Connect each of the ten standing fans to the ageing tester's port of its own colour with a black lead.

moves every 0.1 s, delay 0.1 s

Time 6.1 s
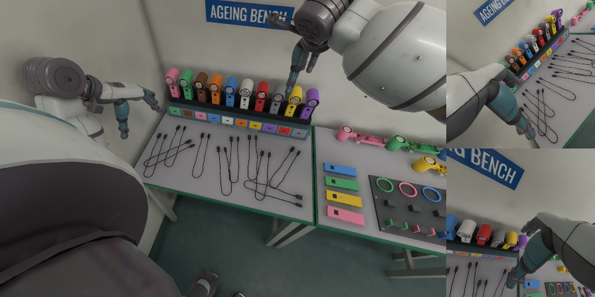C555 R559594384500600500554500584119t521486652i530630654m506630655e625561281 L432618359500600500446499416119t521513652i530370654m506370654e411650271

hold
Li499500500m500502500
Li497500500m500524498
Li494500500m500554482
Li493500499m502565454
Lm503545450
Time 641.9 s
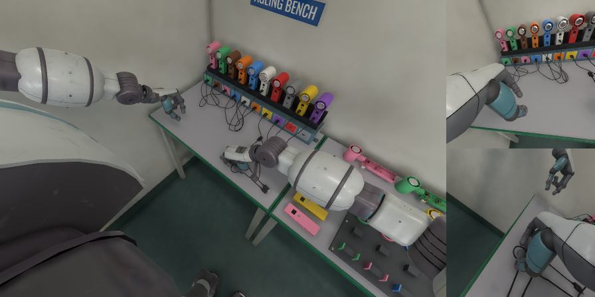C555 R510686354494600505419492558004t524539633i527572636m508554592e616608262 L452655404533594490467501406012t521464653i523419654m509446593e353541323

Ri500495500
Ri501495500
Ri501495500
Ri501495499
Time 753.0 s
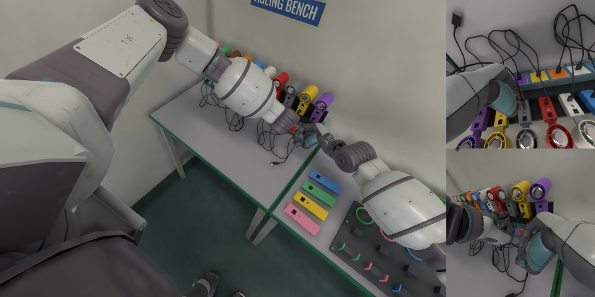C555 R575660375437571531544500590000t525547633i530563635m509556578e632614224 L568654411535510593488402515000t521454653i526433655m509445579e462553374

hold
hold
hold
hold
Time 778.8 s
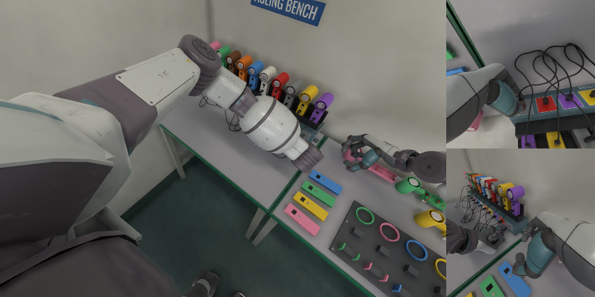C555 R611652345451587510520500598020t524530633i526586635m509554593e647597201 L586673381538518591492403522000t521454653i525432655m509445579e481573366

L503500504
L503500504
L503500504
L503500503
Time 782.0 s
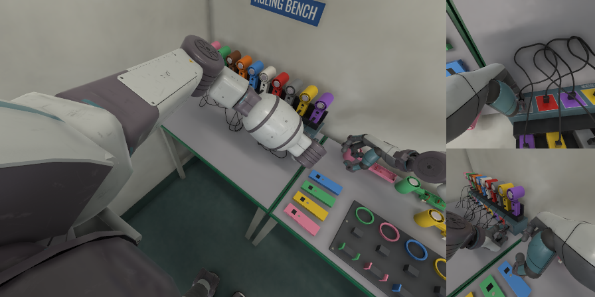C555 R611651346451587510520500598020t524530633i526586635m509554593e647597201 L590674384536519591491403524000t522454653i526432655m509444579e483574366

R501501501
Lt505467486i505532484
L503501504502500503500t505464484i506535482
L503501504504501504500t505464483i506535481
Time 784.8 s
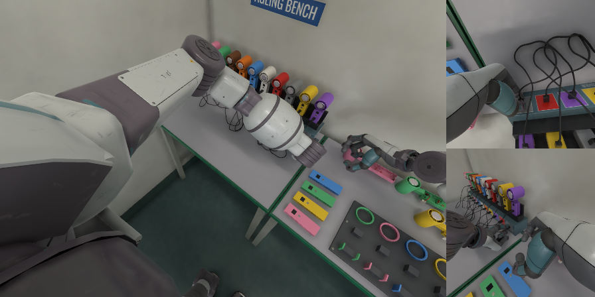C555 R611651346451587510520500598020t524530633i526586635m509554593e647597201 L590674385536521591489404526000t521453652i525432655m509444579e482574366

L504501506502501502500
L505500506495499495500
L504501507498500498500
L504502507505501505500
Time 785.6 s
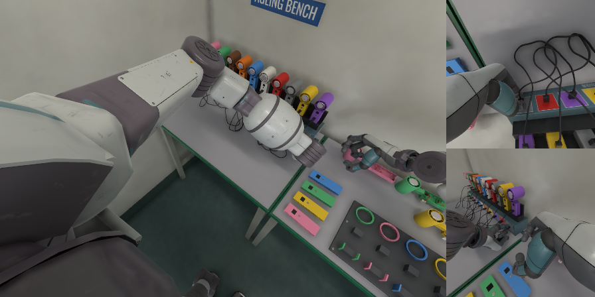C555 R611651346451587510520500598020t524530633i526586635m509554593e647597201 L590674385536521591488404526000t521453652i525432655m509444579e482574366

L505501507505501505500e514495497
L506501507499500499500
hold
L504500507498500498500
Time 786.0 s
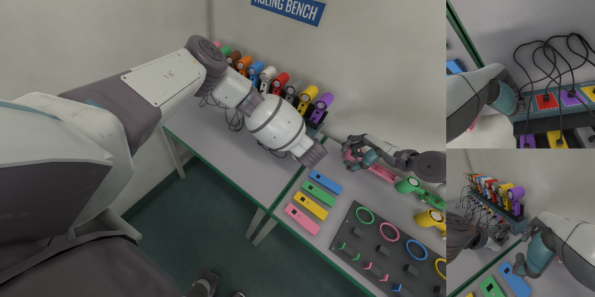C555 R611651346451587510520500598020t524530633i526586635m509554593e647597201 L590674386536519591492403524000t522453652i525432655m509444579e484573366

hold
L505501507
hold
L503501505
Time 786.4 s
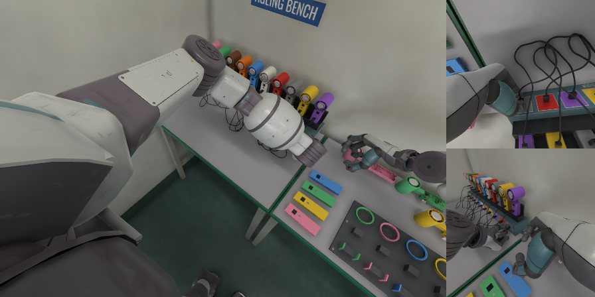C555 R611651346451587510520500598020t524530633i526586635m509554593e647597201 L590674385536520591491403524000t522453652i525432655m509444579e484573366

L502501503
L501501501
L499501499
L499501498
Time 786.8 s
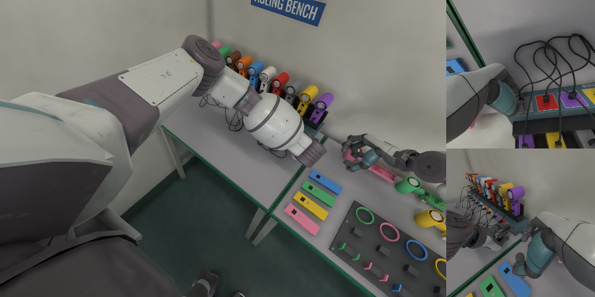C555 R611651346451587510520500598020t524530633i526586635m509554593e647597201 L590674385536519591491403524000t521453652i525432655m509444579e483573366

L498501498
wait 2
L499500498t505467485i506534483
L500500499t503477491i504524490
Lt501492497i501508497
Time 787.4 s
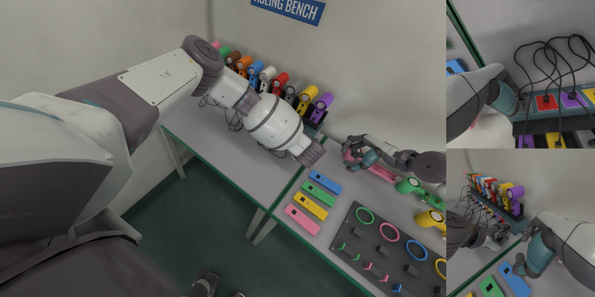C555 R611652346451587510520500598020t524530633i526586635m509554593e646597201 L590674385537519591491403524000t521453652i525431655m509444579e483573366

Lt500501500i499500500
hold
Li500500499
Lt500500499i500500499
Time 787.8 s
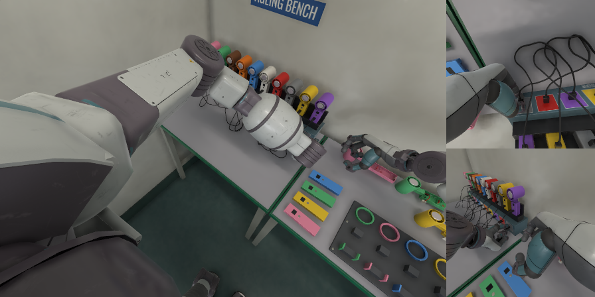C555 R611652346451587510520500598020t524530633i526586635m509554593e647597201 L590675384537520591491403524000t521456653i524430655m509444579e483573366

Lt500502499i500498499
Lt501506500i500493500m500501503
Lt501510501i499488500m500503505
Lt501507501i499492500m500501509
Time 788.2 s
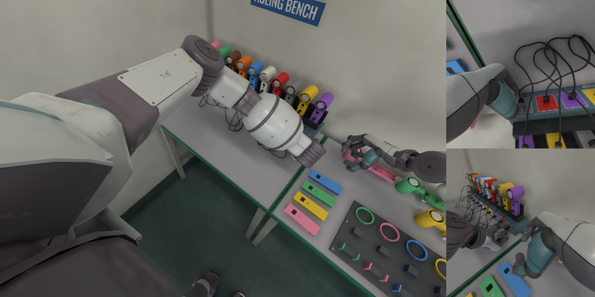C555 R611651346451587510520500598020t524530633i526586635m509554593e647597201 L590674384537520591491403524007t521462653i524422655m509446582e483573366

Lt500503500i499497500m500500508
hold
Rt500501500i500498500 L500500498m500500503
Rt500505500i500495500 L498495489m500500503
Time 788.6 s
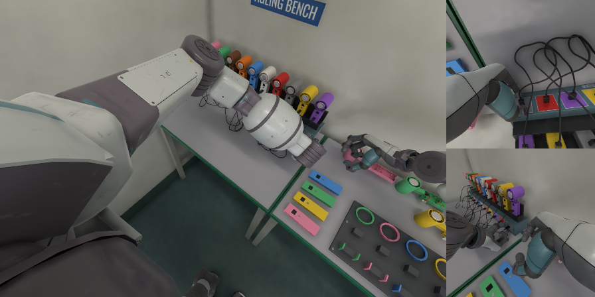C555 R611652346451587510520500598019t524530633i526586635m509554593e647597201 L590674384537520591491403524011t521464653i523419655m509446590e483573366

L495489479
Ri501495500 L490478470m500499502
Ri501495500 L485469465e493485506
Rt500501500 L479459464e490478508
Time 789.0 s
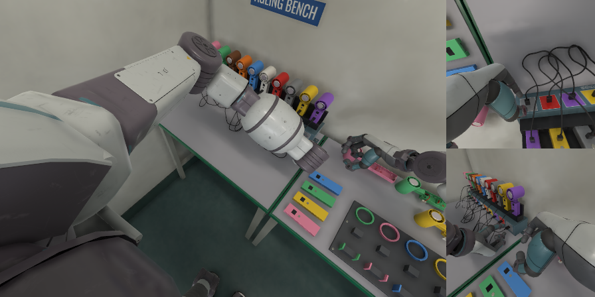C555 R611652346451587510520500598011t524535633i526579635m509554593e646597201 L586666373537520591491404525012t521464653i523419655m509445593e480570367

Rt500502500 L475452466500499500500
Rt500503500i500499500 L469452469497494497500
Rt500504500 L464457472494489493500
Rt500501499i500498499m500500499 L460469481489481488500
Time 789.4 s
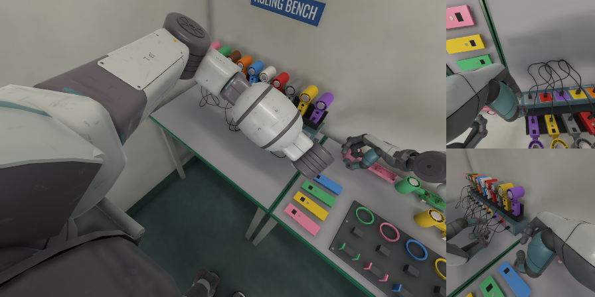C555 R611652346451586510520500598007t524538633i527577635m509554593e646597201 L574648360532522592485405528012t521464653i523419655m509445593e471563371

Rt499500500i500499500m499500500 L459481490485474484500
Rt499500500i500499500 L460491497483470481500e453514501
Rt500504499i500496499m500500498 L462495499483470481500
Rt500501500i499501500m501500500 L463497501482470481500
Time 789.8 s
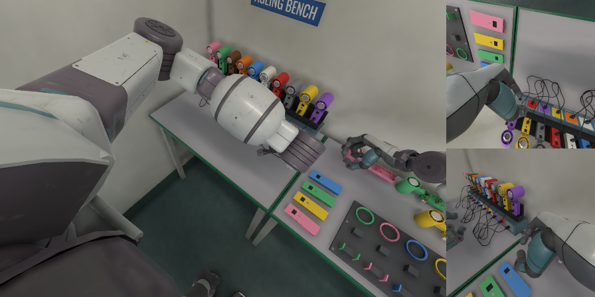C555 R611652346451587510520500598005t524539633i527575635m508554592e647597201 L557643357504539592451421536012t521464653i523419655m509445593e453567372

Rm500500501 L463498502482470481500
Ri500502501 L463499503483471481500
L462499504483471481500e441506489
L462499504483471480500e438502486
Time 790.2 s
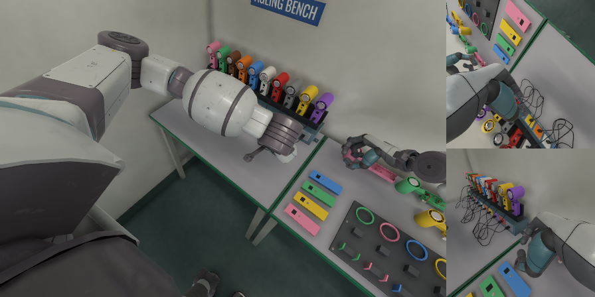C555 R611652346451587510520500598005t524540633i527577635m508554593e647597201 L541643357482563576419446525012t521464653i523419655m509445593e430572368

L462498505482471480500e436499483
L461499504482471481500e435497479
L460499505482471481500e435494476
L460499505483471481500e435489472
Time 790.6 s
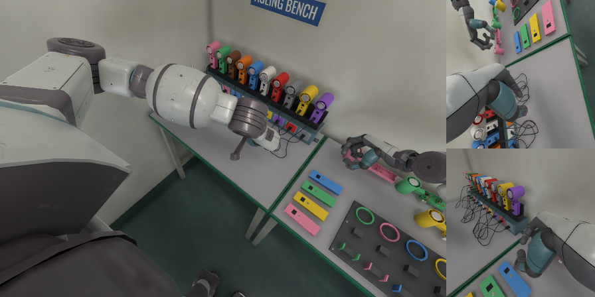C555 R611651346451587510520500598005t524540633i527576635m508554593e647597201 L525643358476585548403475497012t521464653i523419655m509445593e404570360

L459501504482471481500e436485469
L459500505483471481500e438480466
L458501505482471481500e440476464
L458501504482471480500
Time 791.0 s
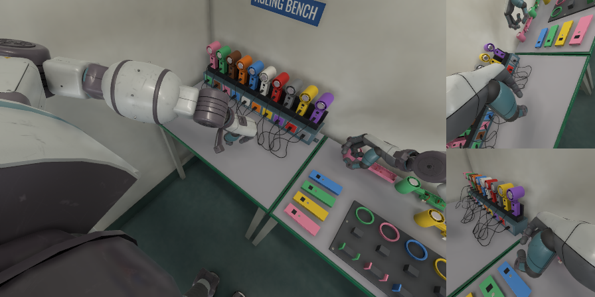C555 R611652346451587510520500598005t524540633i527576635m508554593e647597201 L511644358486597521406493466012t521464653i523419655m509445593e385565350

L457501504482471480500
L458501504483472481500
L459502503484473482500
L465503503485477484500
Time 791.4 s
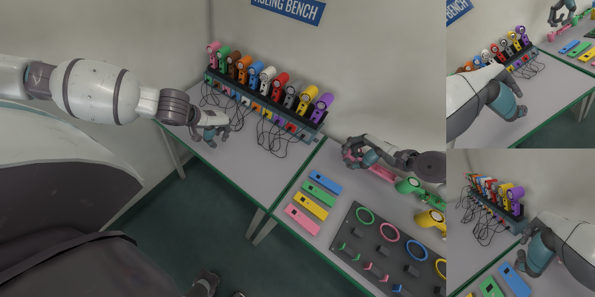C555 R611651346451587510520500598005t524540633i527576635m508554593e647597201 L493644358513599493430504428012t521464653i523419655m509445593e360549331

L472503502488481487500
L480502502491486491500
L487501501494491494500
L493501500497495497500
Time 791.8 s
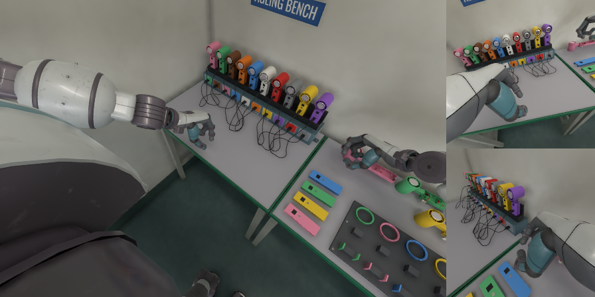C555 R611651346451587510520500598005t524540633i527576635m508554593e647597201 L484645358530594484448502415012t521464653i523419655m509445593e354541323

hold
hold
hold
hold
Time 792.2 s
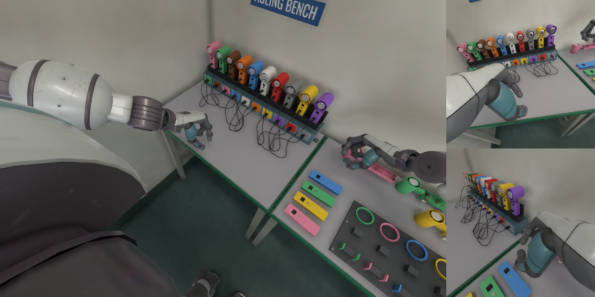C555 R611651346451587510520500598005t524540633i527576635m508554593e647597201 L484645358531594484449502414012t521464653i523419655m509445593e354541323

hold
hold
hold
hold
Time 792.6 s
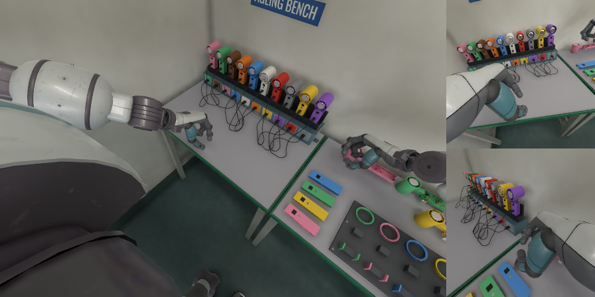C555 R611651346451587510520500598005t524540633i527576635m508554593e647597201 L484645358531594484449502414012t521464653i523419655m509445593e354541323

hold
hold
hold
hold
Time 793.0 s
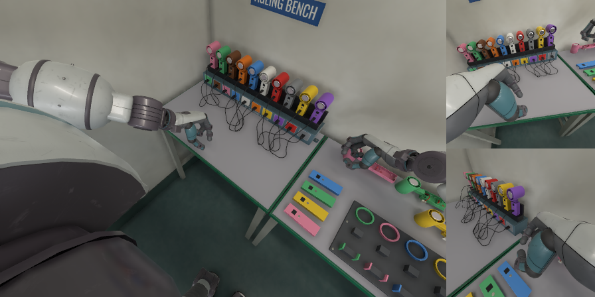C555 R611651346451587510520500598005t524540633i527576635m508554593e647597201 L484645358531594484449502414012t521464653i523419655m509445593e354541323

done
